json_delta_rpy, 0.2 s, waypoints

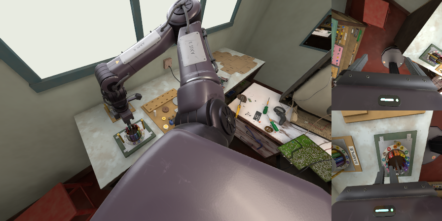R 416 -271 120, 5 0 -100, -91 40 -5, 13. L 495 180 335, 0 0 -100, 0 -100 0, 110. Base. Head -63 50. Camera 90 -70 612, 28 -57 -77, -89 -45 0

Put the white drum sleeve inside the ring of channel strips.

{"right": {"position": {"x": -4.6, "y": -11.1, "z": 35.3}, "rotation": {"roll": 0.0, "pitch": 1.2, "yaw": 0.0}}, "left": {"position": {"x": -0.4, "y": 0.3, "z": 0.1}, "rotation": {"roll": -0.1, "pitch": -0.1, "yaw": 0.0}}, "head": {"pan": 0.1, "tilt": 0.0}}
